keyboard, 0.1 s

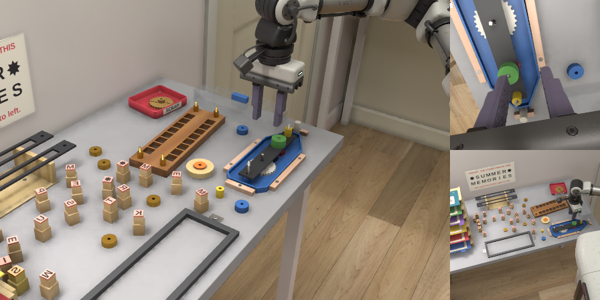R 110 519 961, 0 100 0, -85 0 52, 36. Camera 602, 3 53 85, 100 -5 0

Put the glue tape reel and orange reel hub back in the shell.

> a20 s14
